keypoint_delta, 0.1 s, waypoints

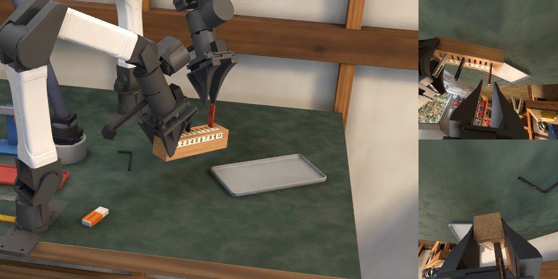R -65 676 1382, 35 90 27, -65 2 76, 50. L 29 601 1496, 31 83 -46, 76 8 65, 24. Camera 755, 2 43 90, 100 -5 0

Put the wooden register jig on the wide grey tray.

R506500502492500509505499493 L495483513502498499502499499
